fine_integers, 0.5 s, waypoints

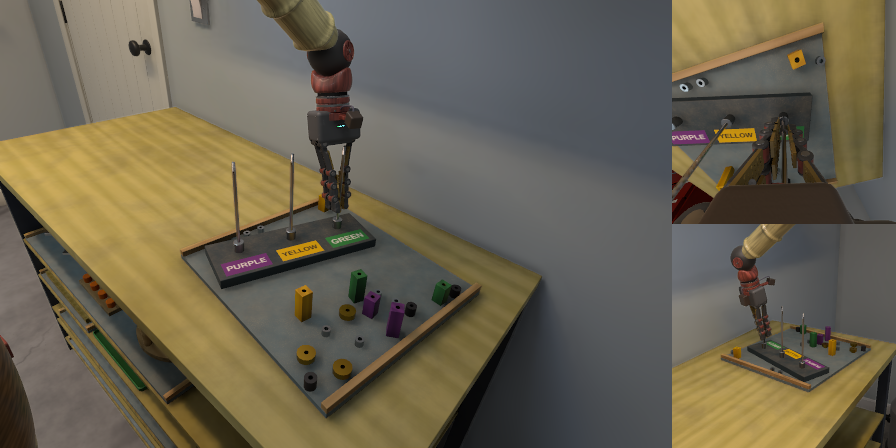R 735 -211 92, -13 -23 -97, 87 -50 0, 12. Base. Camera 108 -547 496, 74 40 -54, 51 -85 8
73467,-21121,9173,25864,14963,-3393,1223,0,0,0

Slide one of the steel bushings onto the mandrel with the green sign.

73362,-21102,7201,25873,14964,-3359,2311,12,3,3
